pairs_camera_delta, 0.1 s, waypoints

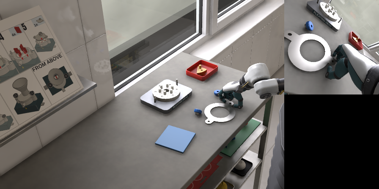R 381 47 1580, 7 81 58, -71 -36 60, 25, tips 17 19 107, 17 74 108, 6 44 74, -10 40 67, -21 39 60. Base. Camera 972, -8 -81 -57

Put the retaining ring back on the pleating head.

position x=+1 y=+1 z=+1 rotation rx=+0.0 ry=+0.0 rz=+0.0 grip=-1 thumb thumb_x=+0 thumb_y=+2 thumb_z=+0 index index_x=+0 index_y=-2 index_z=+0 middle middle_x=+0 middle_y=+0 middle_z=+0 ring ring_x=+0 ring_y=+0 ring_z=+0 little little_x=+0 little_y=+0 little_z=+0 | base forward=+0 left=+0 turn_left=+0.0
